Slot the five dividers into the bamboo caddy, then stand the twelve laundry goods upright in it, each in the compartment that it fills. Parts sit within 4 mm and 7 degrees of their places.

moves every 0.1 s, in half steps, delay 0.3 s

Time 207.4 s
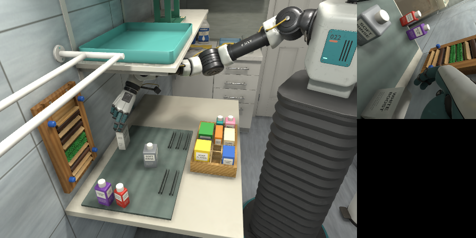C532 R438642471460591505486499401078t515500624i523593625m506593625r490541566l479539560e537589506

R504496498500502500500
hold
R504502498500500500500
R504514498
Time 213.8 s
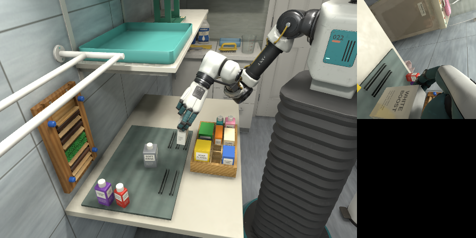C532 R507617435453587517476506403061t515507625i523583625m506584625r490542556l478541551e570619500

B489534473
R488504504 B493522482
B497509493
hold
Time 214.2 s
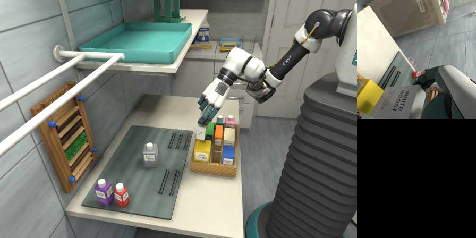C532 R525615439454586521467506406061t515507625i523583625m506584625r490542556l478541551e592619499

hold
hold
Rt502519498l500501500
hold
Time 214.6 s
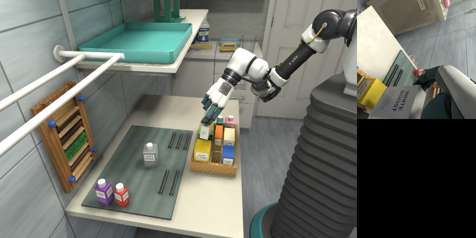C532 R527617441455586523465506406061t515507625i523583625m506584625r490542556l478541551e598619500

hold
hold
hold
R521500490502494502500
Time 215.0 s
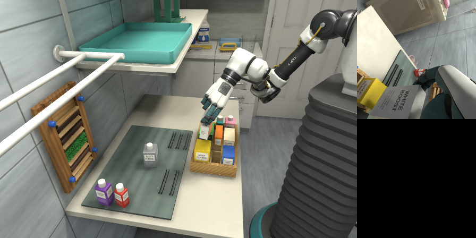C532 R527616441455586522465506406061t516507624i524583625m506584625r490543556l478542551e598619499

R543504480502488502500
R562514469502482502500
R562522469500480502500t500518499
R545532478500484502500
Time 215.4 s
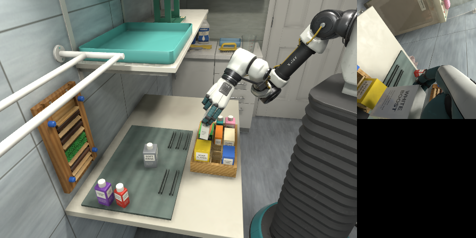C532 R529617440454586522467507406061t516507624i524583625m506584625r490543556l478542551e599619498

R525536490
R510526496
hold
hold
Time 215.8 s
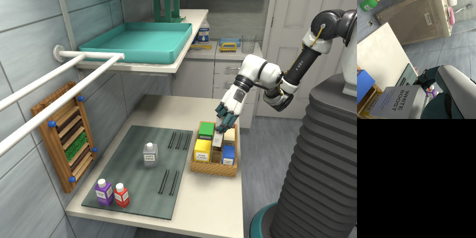C532 R538622435451585517478507403061t516507624i523583625m506584625r490543556l478542551e610626491

hold
R501522494502498502500
R499548492505496503500
R501568494
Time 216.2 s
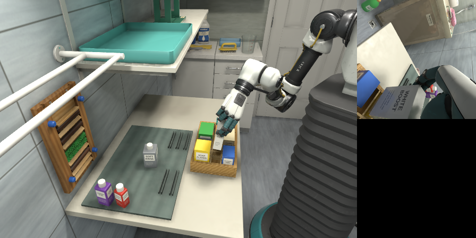C532 R539625435451585517478507403061t516507624i523583625m506583625r490543556l478542551e614627491

R501562496t499518498m500492499
R502546500500500502500
R502524500
R502512500
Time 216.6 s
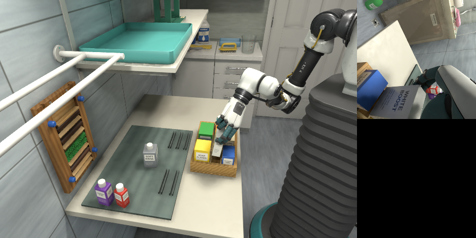C532 R539634434449584518480508402061t516507624i523583625m506583625r490543556l478542551e619628490

R503506495
R503504495
R505502493
R505500493
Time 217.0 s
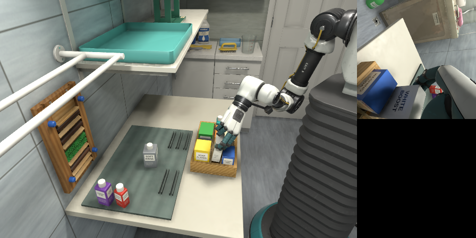C532 R539640435449584518480508402061t515507624i524583625m506584625r490543556l478542551e623629491

R503500493497500496500
R498502498493500493500
R493504505490500490500
hold
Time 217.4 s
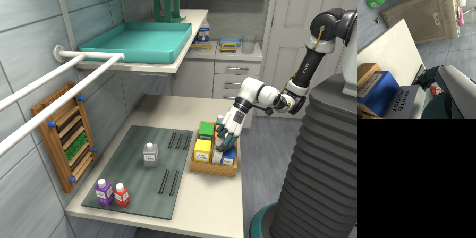C532 R539641434449584518480508402061t515507624i524583625m506584625r490543556l478542551e624629490

R498500502
hold
hold
Rt501518499i500490499
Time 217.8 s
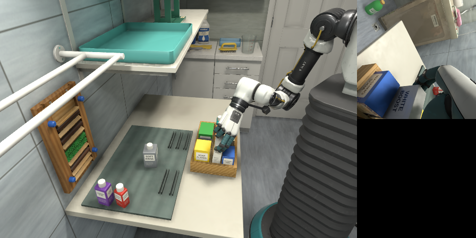C532 R538642434453587514480505402061t514507624i524583625m506584625r490543556l478542551e620628496

R498502502497500496500
R493512507492500491500
R492524510492500489500
R493534507
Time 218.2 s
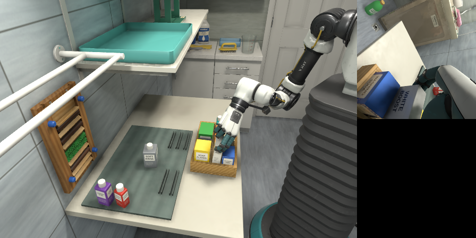C532 R538642434453587514480504402061t514507624i524583625m506584625r490543556l478542551e620628496

R498534502
R502526500t502519499m499492499
R504516497t501509500i499495500m500496500
R502510498t499500500i500499500m501500500
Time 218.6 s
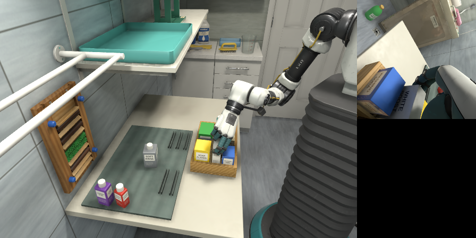C532 R537648436458590510480501402061t514507624i524583625m507584625r490543556l478542551e617625503

Rt499498500i500502500m500502500
Rt499496500i500504500m500504500
Rt500495500i500508500m500507500r500499502l500499501
R502498498m500506500r500497503l501497503
